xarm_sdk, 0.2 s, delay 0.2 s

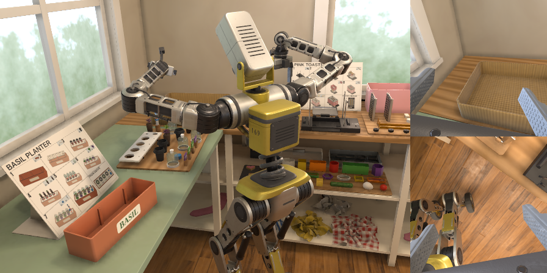R 281 -349 1117, 0 0 -100, 0 -100 0, 110. L 642 103 1199, 86 -46 -21, -51 -80 -33, 110. Base. Camera -1021 865 1583, 79 -47 -39, -53 -85 -6
right.set_servo_cartesian([280.9, -349.5, 1116.9, -179.9, -0.1, 0.0])
right.set_gripper_position(850)
left.set_servo_cartesian([642.4, 102.9, 1199.3, -122.7, -66.9, -87.5])
left.set_gripper_position(850)
base.move(0.0, 0.0, 0.0)

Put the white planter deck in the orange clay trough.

right.set_servo_cartesian([281.0, -349.5, 1116.5, -179.9, 0.0, 0.0])
left.set_servo_cartesian([647.9, 199.2, 1092.1, -191.1, -46.8, 3.9])
